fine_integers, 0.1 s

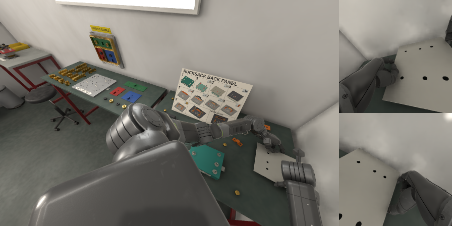R 542 -63 869, 10 7 -99, 54 -84 0, 51, tips 12 2 124, 14 92 125, 7 44 75, -10 40 66, -22 39 59. L 635 103 852, 3 -33 -94, -87 46 -19, 0, tips 33 -78 94, 27 -111 121, 5 -40 64, -10 -37 59, -22 -38 54. Base. Head 67 48. Camera 24 74 1474, 26 62 -74, 92 -39 0
54173,-6260,86887,-29724,-8787,-1796,5074,1243,214,12444,1440,9201,12524,660,4376,7462,-974,3992,6563,-2176,3950,5903,63536,10318,85211,14921,-25632,4573,0,3312,-7782,9423,2661,-11142,12097,546,-4035,6420,-982,-3740,5862,-2200,-3764,5407,0,0,0,11711,8375

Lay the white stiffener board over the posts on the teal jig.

54250,-6151,86973,-29704,-8803,-1824,5086,1699,133,12439,1515,9211,12534,658,4373,7468,-974,3990,6557,-2142,3955,5846,63406,10148,85226,14816,-25675,4555,0,3315,-7836,9457,3008,-10902,12137,544,-4037,6422,-986,-3747,5854,-2167,-3794,5432,2,-10,-4,11704,8374
